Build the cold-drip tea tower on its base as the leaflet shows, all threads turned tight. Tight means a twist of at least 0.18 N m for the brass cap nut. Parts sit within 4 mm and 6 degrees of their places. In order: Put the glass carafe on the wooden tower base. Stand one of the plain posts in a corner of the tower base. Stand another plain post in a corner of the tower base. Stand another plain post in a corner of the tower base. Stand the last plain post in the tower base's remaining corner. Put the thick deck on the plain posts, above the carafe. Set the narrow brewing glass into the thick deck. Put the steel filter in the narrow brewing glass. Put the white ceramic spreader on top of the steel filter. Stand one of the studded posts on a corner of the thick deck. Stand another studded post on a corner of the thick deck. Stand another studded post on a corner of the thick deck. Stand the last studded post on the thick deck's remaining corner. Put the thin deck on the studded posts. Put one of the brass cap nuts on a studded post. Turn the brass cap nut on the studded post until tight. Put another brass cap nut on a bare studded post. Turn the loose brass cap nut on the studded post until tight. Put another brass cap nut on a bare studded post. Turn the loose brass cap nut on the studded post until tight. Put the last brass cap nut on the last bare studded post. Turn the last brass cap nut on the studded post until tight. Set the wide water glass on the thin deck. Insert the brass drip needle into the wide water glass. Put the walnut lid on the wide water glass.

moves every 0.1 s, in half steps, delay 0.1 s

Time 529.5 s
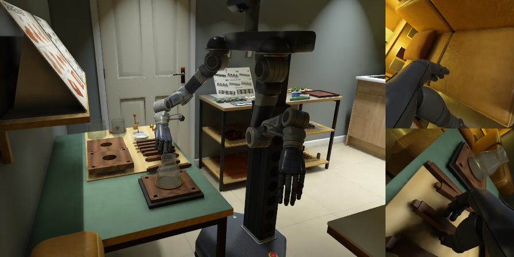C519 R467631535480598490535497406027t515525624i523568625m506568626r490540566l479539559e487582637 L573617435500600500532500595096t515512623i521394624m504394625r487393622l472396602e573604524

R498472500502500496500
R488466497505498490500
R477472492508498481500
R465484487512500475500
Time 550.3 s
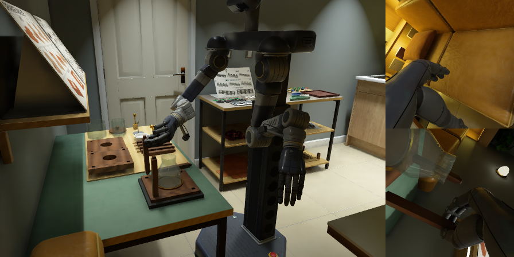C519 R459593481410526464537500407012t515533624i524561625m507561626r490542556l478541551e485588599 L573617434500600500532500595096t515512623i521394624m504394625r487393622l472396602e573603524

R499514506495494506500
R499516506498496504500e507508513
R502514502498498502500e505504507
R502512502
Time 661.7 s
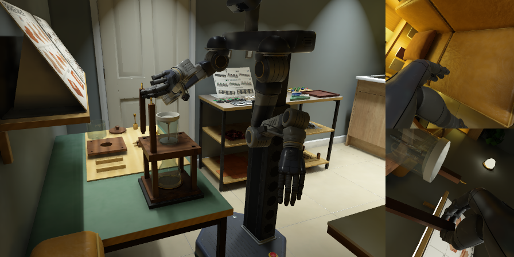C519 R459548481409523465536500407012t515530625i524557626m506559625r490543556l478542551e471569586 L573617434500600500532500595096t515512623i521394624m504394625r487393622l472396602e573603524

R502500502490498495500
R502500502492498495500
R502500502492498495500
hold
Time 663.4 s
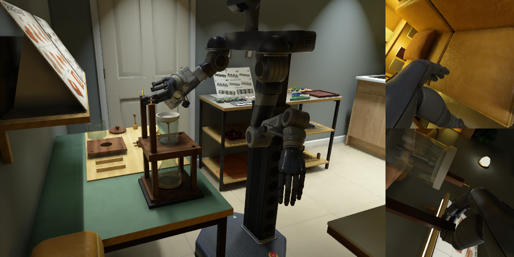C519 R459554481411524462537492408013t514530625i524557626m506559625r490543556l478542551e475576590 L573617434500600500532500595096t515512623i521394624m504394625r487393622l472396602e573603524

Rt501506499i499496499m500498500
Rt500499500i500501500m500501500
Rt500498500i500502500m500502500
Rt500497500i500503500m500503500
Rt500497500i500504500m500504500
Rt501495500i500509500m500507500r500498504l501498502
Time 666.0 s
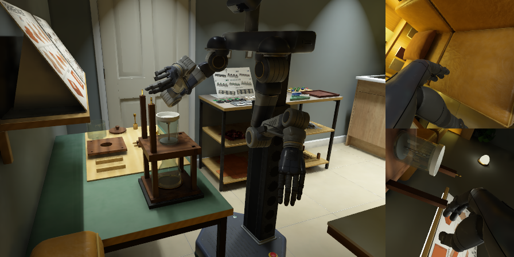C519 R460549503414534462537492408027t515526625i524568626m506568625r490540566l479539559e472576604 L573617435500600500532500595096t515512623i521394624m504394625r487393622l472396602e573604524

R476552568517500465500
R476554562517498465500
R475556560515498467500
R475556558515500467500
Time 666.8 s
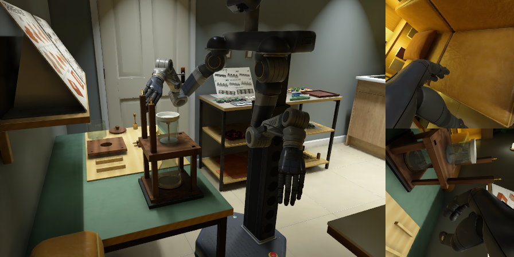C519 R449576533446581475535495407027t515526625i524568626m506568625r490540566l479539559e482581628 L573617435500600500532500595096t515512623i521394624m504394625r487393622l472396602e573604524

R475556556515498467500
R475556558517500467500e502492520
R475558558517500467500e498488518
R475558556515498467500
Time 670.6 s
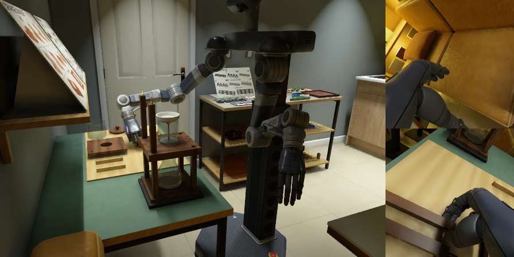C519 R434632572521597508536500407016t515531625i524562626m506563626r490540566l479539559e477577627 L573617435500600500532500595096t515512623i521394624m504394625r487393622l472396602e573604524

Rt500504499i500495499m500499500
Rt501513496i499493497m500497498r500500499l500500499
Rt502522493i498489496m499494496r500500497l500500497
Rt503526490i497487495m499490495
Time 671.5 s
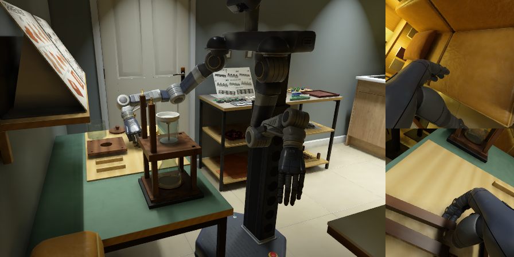C519 R434632572521597508536500407012t514533625i524560626m506561625r491540561l479540555e477577627 L573617435500600500532500595096t515512623i521394624m504394625r487393622l472396602e573604524

Rr499500497l500500498
R502488500
R502468500
R504448496500500504500r500501499l500501499
R513432491497500508500
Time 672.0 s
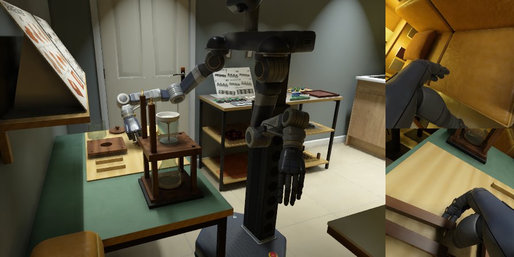C519 R434629572521597508536500407012t514533625i524560626m506561625r490540558l479540552e477577628 L573617435500600500532500595096t515512623i521394624m504394625r487393622l472396602e573604524

R524422478493500513500e512500527
R539416465490500523500t505524491r500501499l500501499
R548416456489500529500
R550418452487500531500
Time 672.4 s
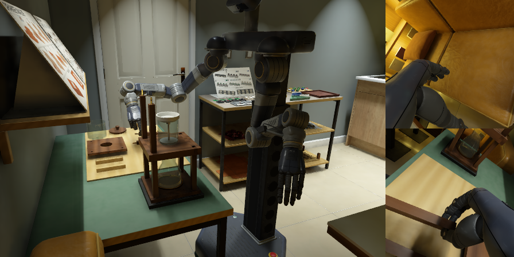C519 R438613567509600503536500407012t514533625i524560626m506561625r490541557l478541551e480578633 L573617435500600500532500595096t515512623i521394624m504394625r487393622l472396602e573604524

R550418452487500531500i498486495r500502499
R551418450487500531500
R551420450487498531500
R550420452485498531500e490492497
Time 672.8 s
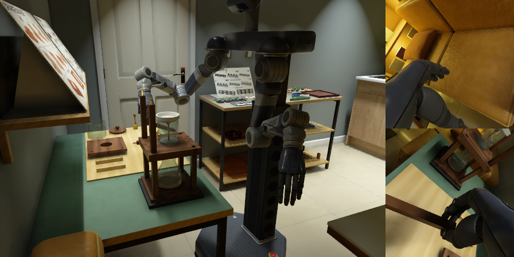C519 R448594556485599494536500407012t514533625i524560626m506561625r490543556l478542551e484581635 L573617435500600500532500595096t515512623i521394624m504394625r487393622l472396602e573604524

R550420452485500533500
R553422450487500533500
R553426450487500533500
R553432450487500533500
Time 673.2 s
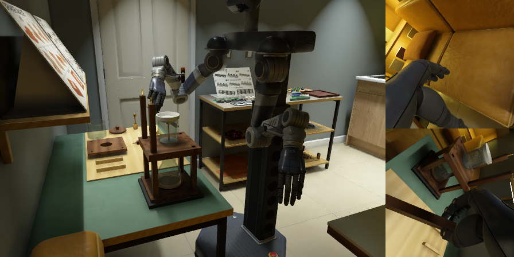C519 R458577545461591485536500407012t514533625i525560626m506561625r490543556l478542551e480578632 L573617435500600500532500595096t515512623i521394624m504394625r487393622l472396602e573604524

R553438450485500533500
R551442450485500533500
R551446448487500533500
R553452448487498535500
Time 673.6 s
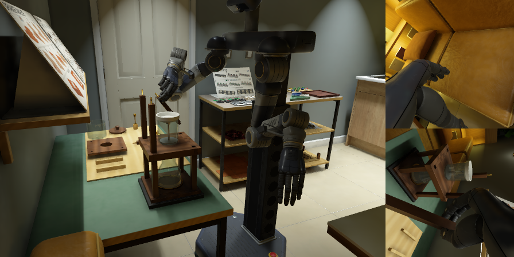C519 R468562533439576476536500407012t514533625i525560626m506561625r490543556l478542551e472572624 L573617435500600500532500595096t515512623i521394624m504394625r487393622l472396602e573604524

R551458450485498535500
R551460450487500533500
R551462448487500533500
R551462446485500535500
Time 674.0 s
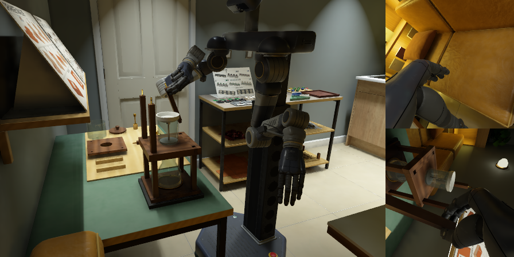C519 R479551521422555469537500407012t515533625i525560626m506561625r490543556l478542551e465564607 L573617435500600500532500595096t515512623i521394624m504394625r487393622l472396602e573604524

R551464440485500533500
R555466429487500531500e507452394
R554474416490500525500e517452395
R548482410495500516500
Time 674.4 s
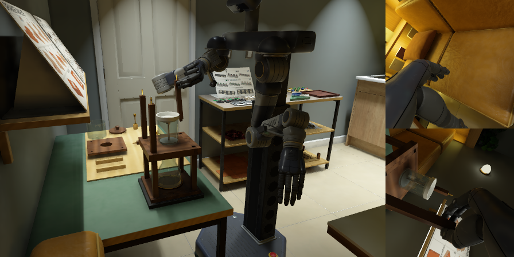C519 R489543507411531465537500407012t515533625i525560626m506561625r490543556l478542551e464554584 L573617435500600500532500595096t515512623i521394624m504394625r487393622l472396602e573603524

R544490408497500508500
R541496405498498504500
R537500405
R534500407
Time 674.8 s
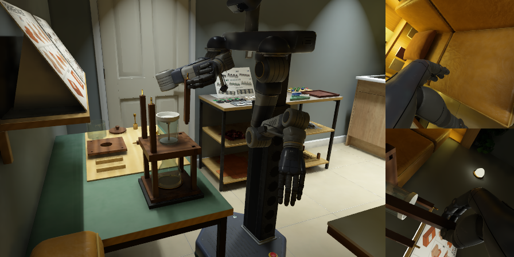C519 R499540486409523465536500407012t515533625i525560626m506561625r490543556l478542551e472548564 L573617434500600500532500595096t515512623i521394624m504394625r487393622l472396602e573604524

R528510416e540486451
R517524427
R503532444
R495532465
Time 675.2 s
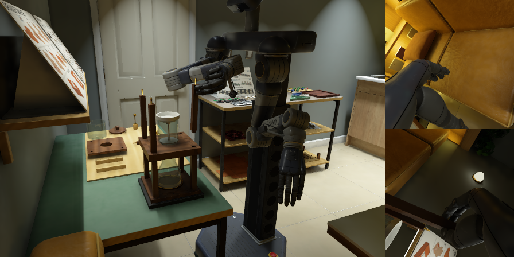C519 R505542466409522465536500407012t515533625i525560626m506561625r490543556l478542551e481546553 L573617434500600500532500595096t515512623i521394624m504394625r487393622l472396602e573604524

R493524483
hold
R500502502
hold
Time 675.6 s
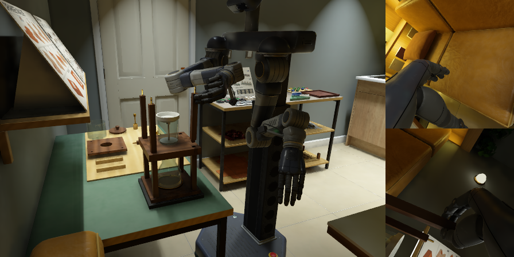C519 R505547461409522464537500407012t515533625i525560626m506561625r490543556l478542551e483548552 L573617434500600500532500595096t515512623i521394624m504394625r487393622l472396602e573604524

hold
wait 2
R499498506
hold
hold
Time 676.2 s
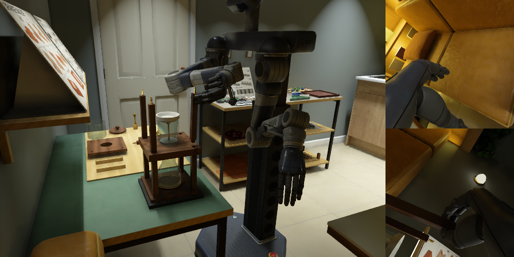C519 R504548461410523464537500407012t515533625i525560626m506561625r490543556l478542551e483548552 L573617434500600500532500595096t515512623i521394624m504394625r487393622l472396602e573604524

R502500504
hold
hold
R500504504496500498500
R499512506492500495500
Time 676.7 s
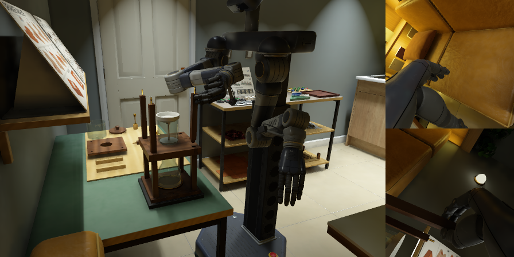C519 R504548461410523464537500407012t515533625i525560626m506561625r490543556l478542551e483549552 L573617434500600500532500595096t515512623i521394624m504394625r487393622l472396602e573604524

R499516506
R500514504496500498500
R500512502
R502512502
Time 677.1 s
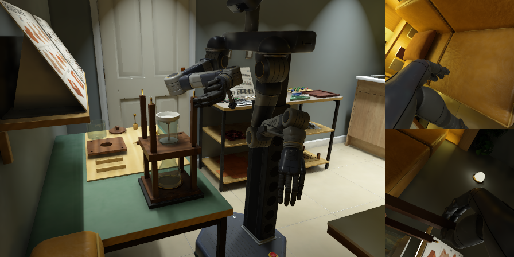C519 R504551461410523463537495407012t515533625i525560626m506561625r490543556l478542551e482552554 L573617434500600500532500595096t515512623i521394624m504394625r487393622l472396602e573604524

R502512502
R502510504t505524492i497485495
R500506504
hold
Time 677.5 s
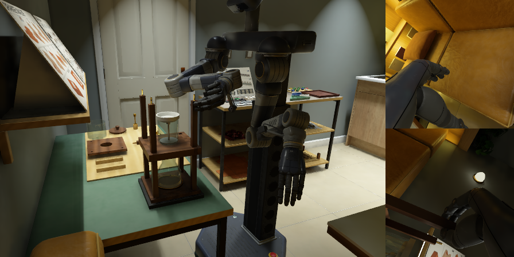C519 R504554461410523463537495407012t515533625i525560626m506561625r490543556l478542551e482553554 L573617434500600500532500595096t515512623i521394624m504394625r487393622l472396602e573604524

hold
Rt504518494i497489496m500493497
Rt501506498i499496499m500497499
Rt500499500i500501500m500501500
Rt500498500i501502500m500502500
Rt501498500i500503500m500504500
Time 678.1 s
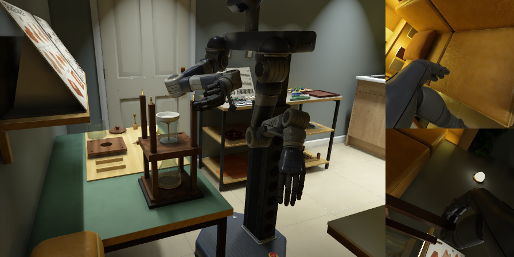C519 R504554461410523463537494407015t514531625i525561626m506562625r490543556l478542551e482553554 L573617434500600500532500595096t515512623i521394624m504394625r487393622l472396602e573604524

Rt501497500i500504500m500504500
Rt501494499i499508499m500507500r500498504l500498504
Ri499506499m500503500l500499503
Rt500497499r500498506l501498506
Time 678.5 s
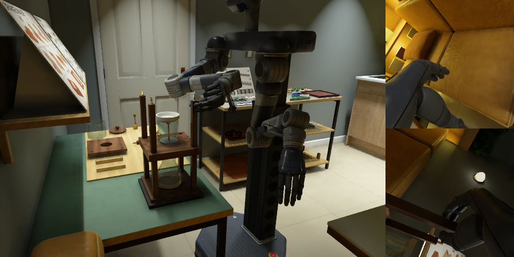C519 R504554461410524463537495407026t515526625i524567626m506568625r490542558l478540553e482553555 L573617434500600500532500595096t515512623i521394624m504394625r487393622l472396602e573604524

hold
Rt500501500i500499500r500500504l500500503
Ri500499500r500500502l500500502
Rr500500502
Rr500500502
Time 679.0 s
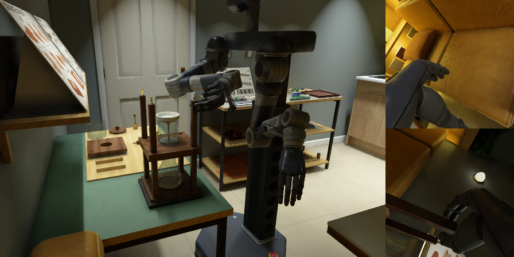C519 R504554461410524463537495407027t515525624i524568625m506568625r490541565l478539559e482553554 L573617434500600500532500595096t515512623i521394624m504394625r487393622l472396602e573604524

Rl500500501
R504496504r500499501
R513484507
R525470516
R523462538e494482497
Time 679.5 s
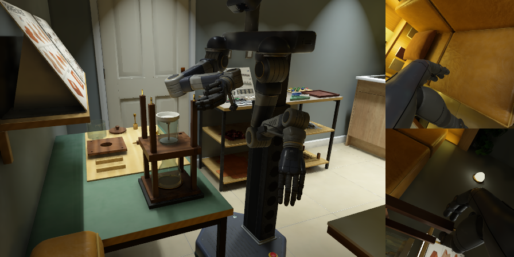C519 R506552462410524463537495407027t515525624i524568625m506568625r490540566l478539559e483553554 L573617434500600500532500595096t515512623i521394624m504394625r487393622l472396602e573604524

R508462563
R488474585
R473484598
R465492603502500498500e452510562
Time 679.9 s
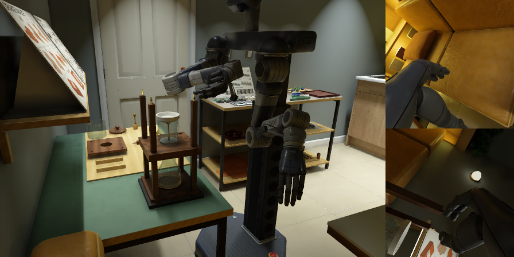C519 R506545477410524462537494407027t515525624i524568625m506568625r490540566l478539559e479551557 L573617434500600500532500595096t515512623i521394624m504394625r487393622l472396602e573604524

R463498605502500496500e454510570
R459506603505502492500
R455514598507502487500
R450526592508502481500
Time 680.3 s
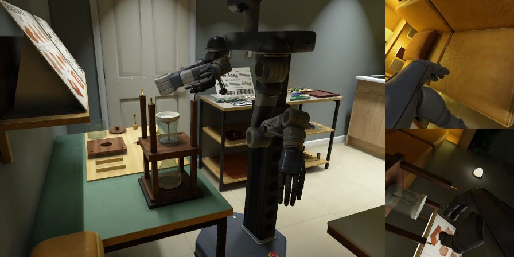C519 R498546499412529463538495408027t515525624i524568625m506568625r490540566l478539559e469555572 L573617434500600500532500595096t515512623i521394624m504394625r487393622l472396602e573604524

R446536588510502477500e477538624
R443544581512500473500
R443550573515500469500
R444554569515500465500
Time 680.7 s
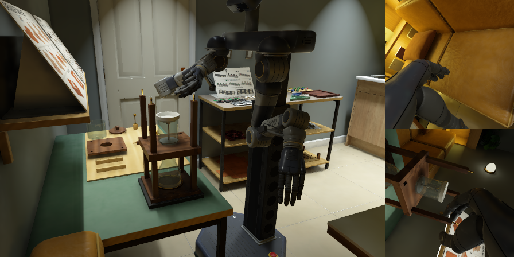C519 R486556517419547466537496407027t515525624i524568625m506568625r490540566l478539559e465563600 L573617434500600500532500595096t515512623i521394624m504394625r487393622l472396602e573604524

R444554565515500465500
R444556565515500465500
R442556565515500465500
R442556565515500465500
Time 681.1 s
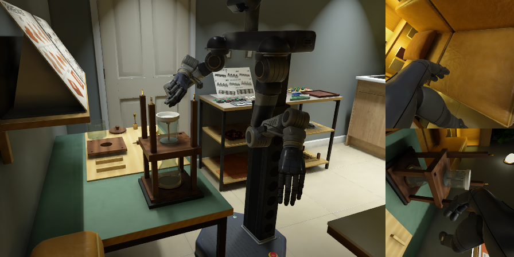C519 R472571534437573473536497407027t515525624i524568625m506568625r490540566l478539559e477573634 L573617435500600500532500595096t515512623i521394624m504394625r487393622l472396602e573604524

R442556563515500465500
R442556563515500465500
R442556563515498465500
R444558563515498465500
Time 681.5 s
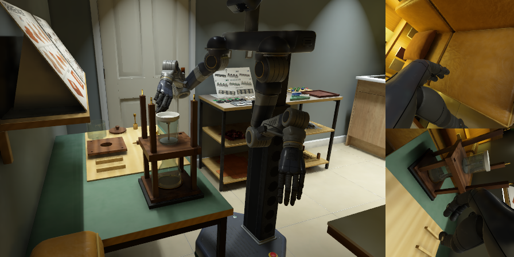C519 R461582546456588481536497407027t515525624i524568625m506568625r490540566l478539559e484574644 L573617435500600500532500595096t515512623i521394624m504394625r487393622l472396602e573604524

R444558563515500465500e504488518
R442558563515500465500
R442560563515500467500
R442560561515500467500
